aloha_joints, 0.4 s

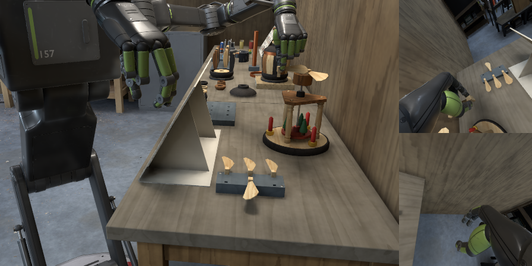R joints 101 21 -84 97 -112 81 -116, 523 5 320, 0 1 -100, 97 23 0, 45, tips 15 17 124, 24 77 126, 6 77 125, -10 40 66, -22 40 59. L joints 113 106 -93 101 108 -79 -33, 336 510 287, 0 0 -100, -87 50 0, 1, tips 16 -34 124, 16 -57 126, 7 -44 67, -10 -41 59, -22 -40 54. Torso joints 453. Base. Camera 1004 -238 464, -76 54 -36, 57 82 1
[1.973, 1.844, -1.622, 1.767, 1.882, -1.381, -0.577, 0.01, 0.016, -0.034, 0.124, 0.016, -0.057, 0.126, 0.007, -0.044, 0.067, -0.010, -0.041, 0.059, -0.022, -0.040, 0.054, 1.759, 0.366, -1.472, 1.687, -1.958, 1.414, -2.020, 0.47, 0.015, 0.017, 0.124, 0.024, 0.077, 0.126, 0.006, 0.077, 0.125, -0.010, 0.040, 0.066, -0.022, 0.040, 0.059, 0.453, 0.000, 0.000, 0.000]

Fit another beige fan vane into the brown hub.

[1.988, 1.903, -1.558, 1.729, 1.738, -1.398, -0.389, 0.01, 0.017, -0.041, 0.122, 0.017, -0.049, 0.124, 0.007, -0.044, 0.067, -0.010, -0.041, 0.060, -0.022, -0.040, 0.054, 1.759, 0.366, -1.472, 1.686, -1.957, 1.415, -2.021, 0.47, 0.015, 0.017, 0.124, 0.024, 0.077, 0.126, 0.006, 0.076, 0.125, -0.010, 0.041, 0.066, -0.021, 0.040, 0.059, 0.452, 0.000, 0.000, -0.001]
